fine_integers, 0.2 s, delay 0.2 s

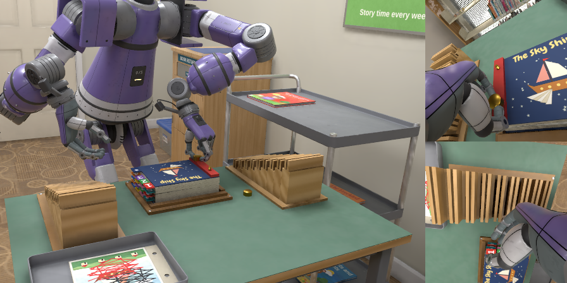R 365 -309 181, 64 65 -42, -30 -30 -91, 28, tips 15 26 125, 21 68 126, 4 69 125, -12 69 121. L 356 13 73, 0 1 -100, -100 -9 0, 10, tips 20 -29 107, 17 -64 109, 6 -45 63, -10 -43 56. Base. Camera 1292 -787 538, -70 64 -31, 66 75 4
36465,-30884,18144,-18851,7755,-4954,2780,1496,2566,12472,2100,6828,12554,394,6864,12516,-1248,6864,12141,35553,1291,7251,-23180,21099,45,1041,2026,-2882,10674,1746,-6387,10869,641,-4459,6309,-984,-4305,5568,0,0,0

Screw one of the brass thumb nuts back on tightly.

36474,-30919,18097,-18851,7758,-4951,2815,1508,2569,12472,2105,6856,12556,393,6847,12510,-1246,6788,12137,35643,1112,7151,-21957,22449,89,0,1890,-5285,9271,2347,-3891,9056,642,-4467,6311,-982,-4308,5560,0,1,0
